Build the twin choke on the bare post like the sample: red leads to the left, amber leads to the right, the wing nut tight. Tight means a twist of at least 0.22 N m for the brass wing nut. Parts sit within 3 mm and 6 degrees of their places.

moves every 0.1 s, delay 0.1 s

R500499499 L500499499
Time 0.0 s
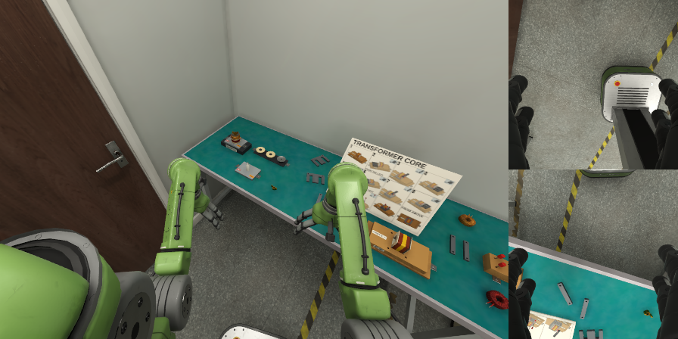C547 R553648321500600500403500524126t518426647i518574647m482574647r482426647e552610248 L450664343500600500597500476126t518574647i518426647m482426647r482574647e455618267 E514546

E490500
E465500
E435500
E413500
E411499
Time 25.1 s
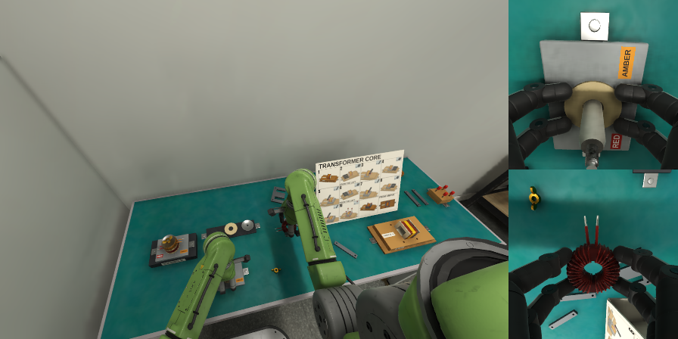C546 R534671339500600500477500597039t518473646i518528646m482528646r482472646e545619263 L475704305500600500521500402037t519526630i518473630m482471630r482528630e451636232 E488546

Lt500501500i500499500m500499500r500501500
Lt500502500i500498500m500498500r500502500
Lt500503500i500497500m500497501r500503500
L499497499t500504500i500496500m500496502r500503502
L499484499m500496503r500503502
L500468499t500502500m500498501r500501500
L501455499i500499501m500501499e501492502
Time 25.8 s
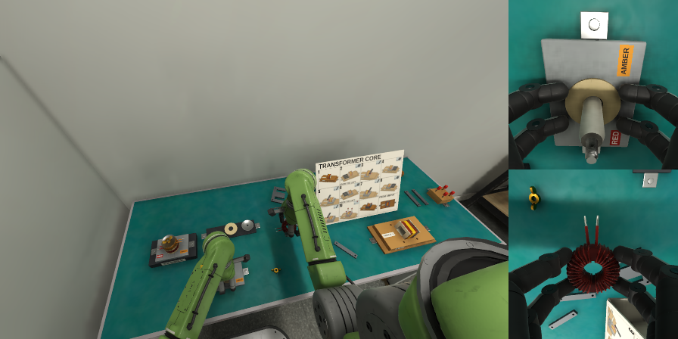C546 R534671339500600500477500597039t518473646i518528646m482528646r482472646e545619263 L475701305500600500521500402045t519530630i518470630m482468632r482532631e451635231 E488546

L499448499t500501501i500499501
L493446503
R498499498 L486448508
R486500491e499506495 L475458515
R472501482e498508489 L463471522m500499500
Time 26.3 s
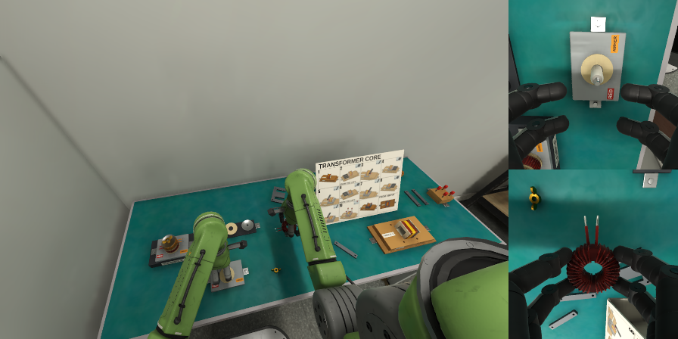C546 R533670339500600500477500597039t518473646i518528646m482528646r482472646e544619263 L472675307500600501521501402047t519532631i518468631m482469631r482532630e451628234 E488546

R461501475 L455484526
R455501472 L452493525
R452502471e498500489 L449499522
R452502471e498504493 L448500519500500501500e495502513
R453502470e497503496 L447500516
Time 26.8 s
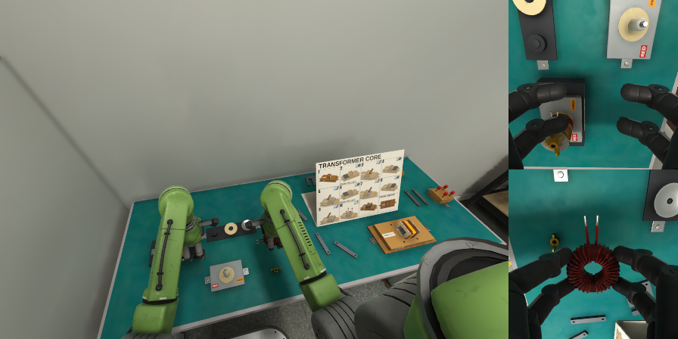C546 R513671326500600501476499597039t518473646i518528646m482528646r482472646e544620256 L449666320501600500521500402047t519532631i518468631m482468631r482532630e450624245 E488546

R453501471e495499499 L446499514e493498512
R453502471e493498502 L445499511
R455504472 L446499508
R462506476 L455500505
R472507482 L466500504
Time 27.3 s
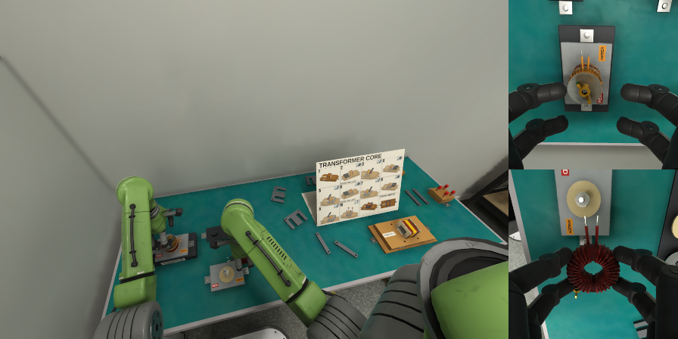C546 R488672311500600501476499597039t518473646i518528646m482528646r482472646e541620255 L419665327501600499521499402047t519532631i518468631m482468631r482532630e442621256 E488546

R486505490 L482500502
L495499500
hold
hold
hold
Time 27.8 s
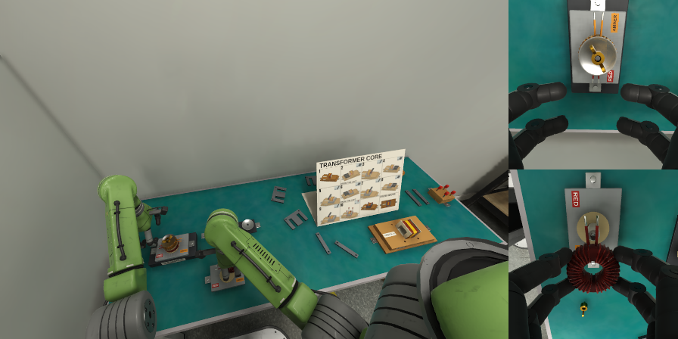C546 R481675306500600500477500597039t518473646i518528646m482528646r482472646e539620256 L410665328500600500521500402047t519532631i518468631m482468631r482532630e438621258 E488546

hold
L501500500
R500499500
hold
hold
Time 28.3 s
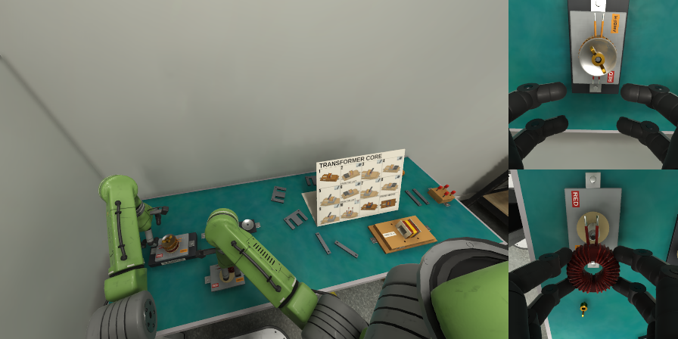C546 R481675306500600500477500597039t518473646i518528646m482528646r482472646e539620256 L410665328500600500521500402047t519532631i518468631m482468631r482532630e438621259 E488546

L501499499
R501499499
R497501498
R489503496
R486506496500501500500
R489510497
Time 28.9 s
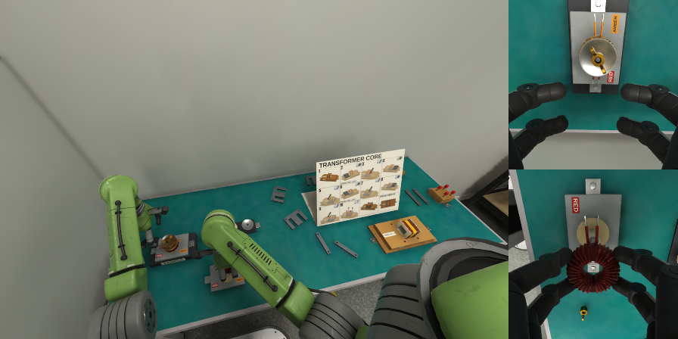C546 R477676306500600500477500597039t518473646i518528646m482528646r482472646e538620257 L410665328500600500521500402047t519532631i518468631m482468631r482532630e438621259 E488546

R493514497500500500500
R497516498
R501515499
R502512499
R501513499
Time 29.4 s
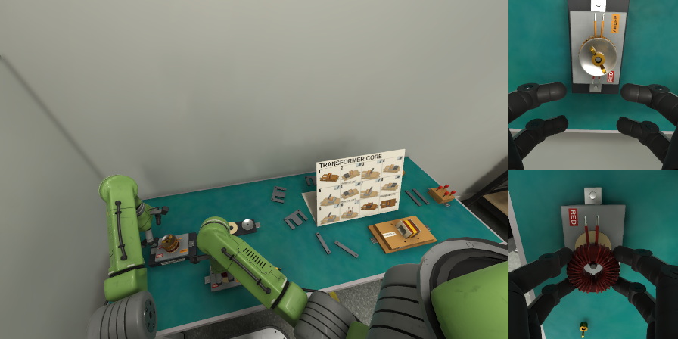C546 R475683305500600500477500597039t518473646i518528646m482528646r482472646e536623258 L410665328500600500521500402047t519532631i518468631m482468631r482532630e438621259 E488546

R500516500
R501518499
R501518499
R501516499
R501513499
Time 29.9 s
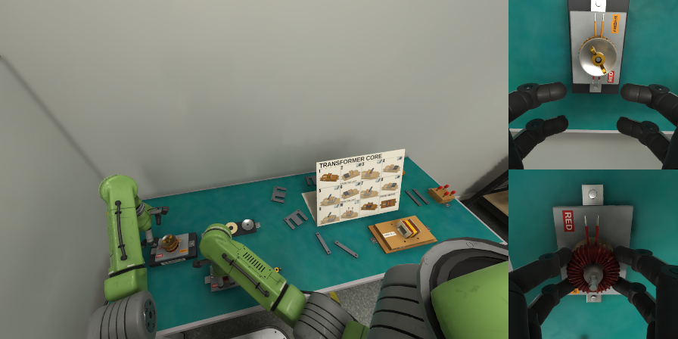C546 R475693305500600500477500597039t518473646i518528646m482528646r482472646e536626258 L410665328500600500521500402047t519532631i518468631m482468631r482532630e438621259 E488546

R501508499
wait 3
R501502499t500508498i500489497m501489497r501511497 Lt500501501i500499501m500499501r500501502
Rt500503499i500496499m500496499r500504499
Rt500499500i500501500m500501500r500499500
Rt500499500i500501500m500501500r500499500
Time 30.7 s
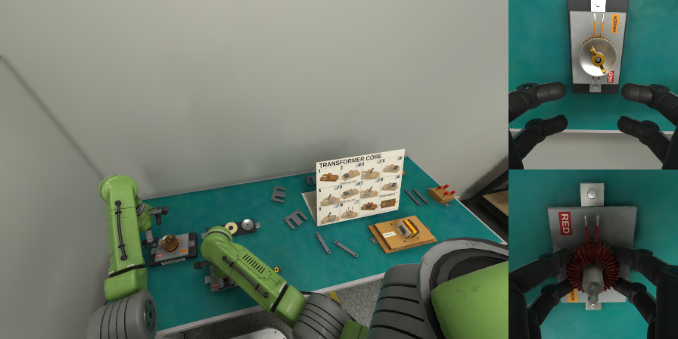C546 R475696305500600500477500597040t519472646i518528646m482528646r482472646e536627258 L410665328500600500521500402049t519532632i518467631m482467631r482533632e438621259 E488546

R501502499t500498500i500502500m500502500r500499500
R501499499t500498500i500502500m500502500r500498500
R501485499t500494500i500506500m500506500r500494500
R502468499t500494500i500506500r500494500 L504499500
R504455501500499500500 L517499504
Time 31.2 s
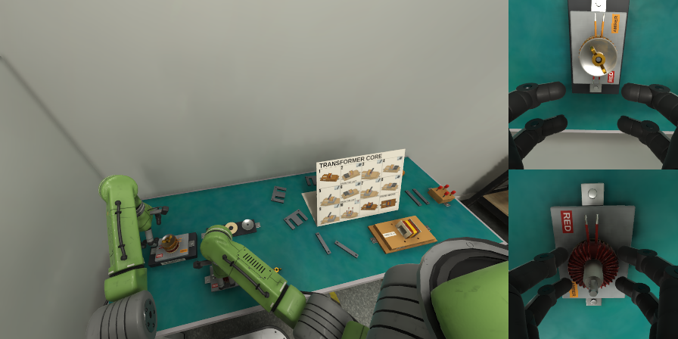C546 R475692305500600500477500597050t519467646i518533646m482533646r482467646e536626258 L410665328500600500521500402049t519533632i518467632m482467632r482533632e438621258 E488546

R510451503500497500500i500502500e502486500 L531499509
R525460511500493500500t500500501 L542499514
R541474518500489499500 L549499517
R550488522499486499500 L552499517
R552495523499485500500 L552499517
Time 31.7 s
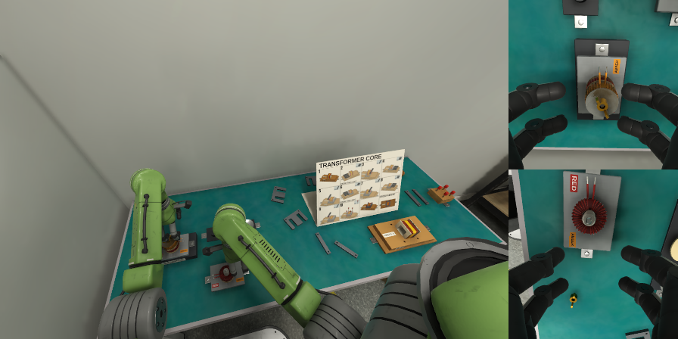C546 R487673311499600500465499594056t519464647i518536646m482535646r482464646e540621256 L430666335499600500521500402049t519533632i518467632m482467632r482533632e443620261 E488546

R552499523500485500500 L551499517
R553500523501485499500 L550499517
R552500522501485499500 L550500517
R552500522500485499500 L549503516
R553500523500485499500 L546513515
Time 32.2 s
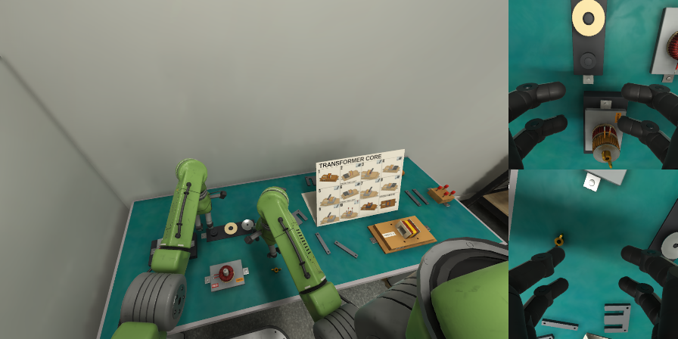C546 R515673324499600500441500580055t519464647i518536646m482535646r482464646e545623253 L457666345499600499521500402049t519533632i518467632m482467632r482533632e452616268 E488546

R553500523501485499500 L541524514
R552500523501485499500 L530536510
R552500523501485499500 L519544506
R552500523501485499500 L509542502
R551499522501485499500 L503534500
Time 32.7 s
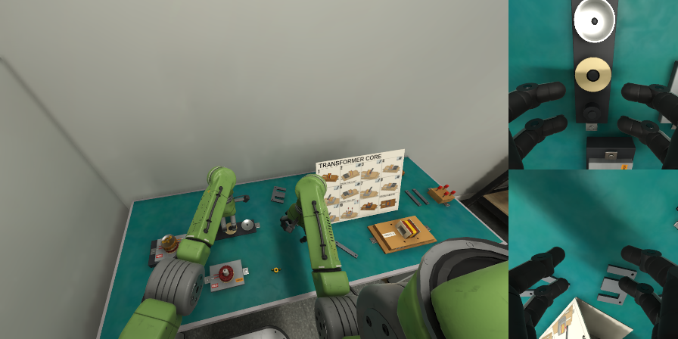C546 R543673336499600500421499561055t519464647i518536646m482535646r482464646e546625260 L474683351499600499521499402049t519533632i518467632m482467632r482533632e459618275 E488546

R546499520501487499500 L499519499
R539499517500489498500 L498506498
R523499510500493498500
R508499502
R500499499
